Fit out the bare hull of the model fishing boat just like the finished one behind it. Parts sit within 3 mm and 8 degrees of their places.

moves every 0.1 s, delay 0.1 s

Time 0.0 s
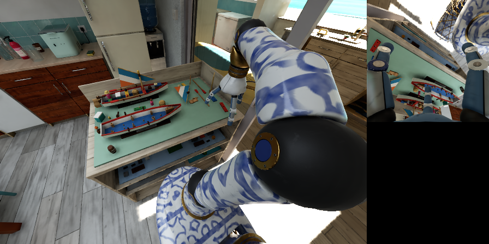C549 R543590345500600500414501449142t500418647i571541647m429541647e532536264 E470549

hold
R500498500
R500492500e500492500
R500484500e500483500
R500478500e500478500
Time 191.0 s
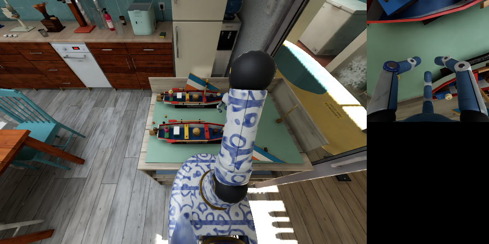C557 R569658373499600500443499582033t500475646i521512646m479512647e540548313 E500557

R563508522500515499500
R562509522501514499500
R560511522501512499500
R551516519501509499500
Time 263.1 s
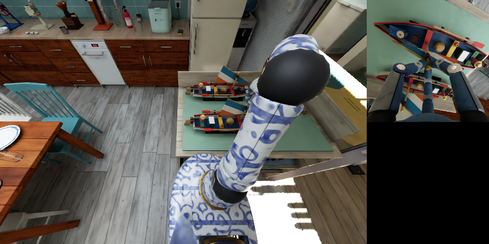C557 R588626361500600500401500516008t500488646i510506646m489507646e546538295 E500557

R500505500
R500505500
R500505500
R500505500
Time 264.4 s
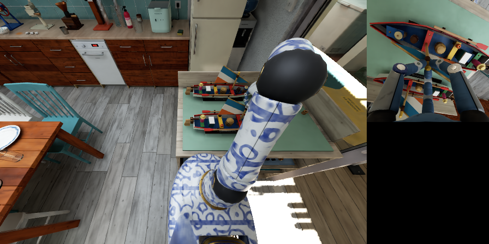C557 R588631361500600500401500516008t500488646i510506646m489507646e547539296 E500557

Rt500499500i501500500m499500500
Rt500499500i501501500m499501500
Rt500498500i501501500m499501500
Rt500498500i502501500m498501500
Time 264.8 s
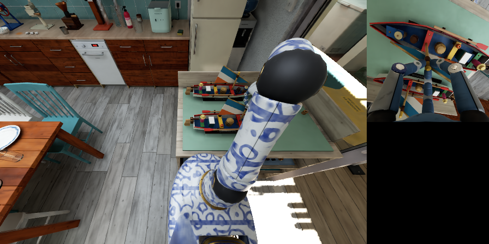C557 R588631361500600500401500516012t500487646i511507646m487508647e547539296 E500557

Rt500497500i503502500m497502500
Rm498501500
Rt500498500
Rt500498500i502501500
hold
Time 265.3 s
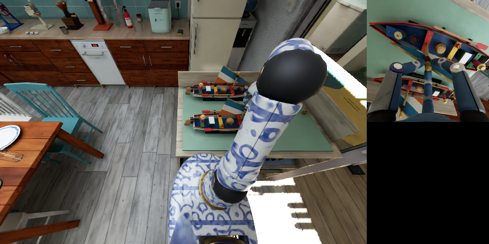C557 R588631361500600500401500516018t500483646i514509646m485509647e547539296 E500557

hold
hold
R500491500t500497500i503501500m497501500
R500480500t500491500i508504500m492504500
R499468500t500486500i512507500m488507500
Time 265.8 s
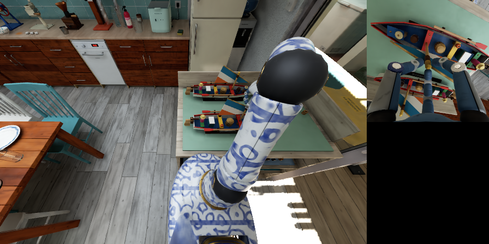C557 R588628361500600500401500516022t500481646i516510646m484510647e547539296 E500557

R499460500t500483500i515509500m485509500
R500461500t500483500i516509500m484509500
R501470500
R500485500
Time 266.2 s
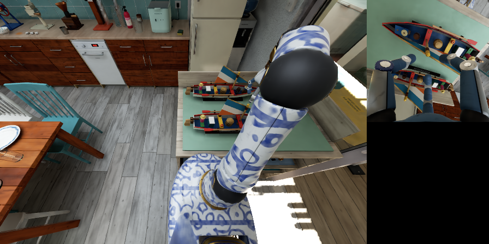C557 R588613361500600500401500516060t500461646i533519646m467519647e546537292 E500557

R500497500
hold
hold
hold
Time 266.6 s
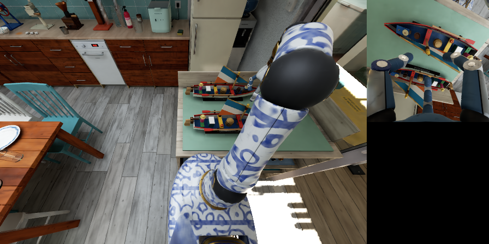C557 R588611361500600500401500516069t500457646i537521646m463521647e546537291 E500557

hold
hold
hold
hold
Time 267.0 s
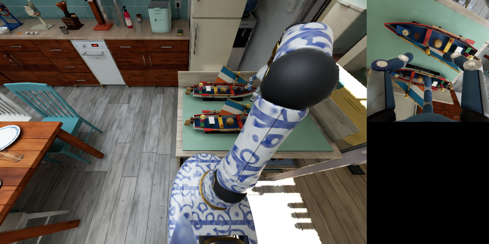C557 R588611361500600500401500516069t500457646i537521646m463521647e546537292 E500557

hold
hold
hold
hold
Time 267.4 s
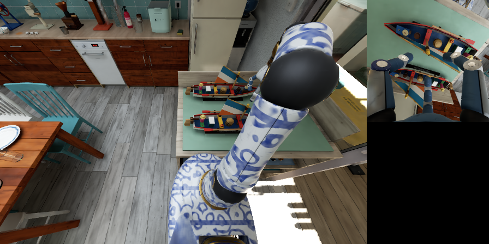C557 R588611361500600500401500516069t500457646i537521646m463521647e546537292 E500557

done
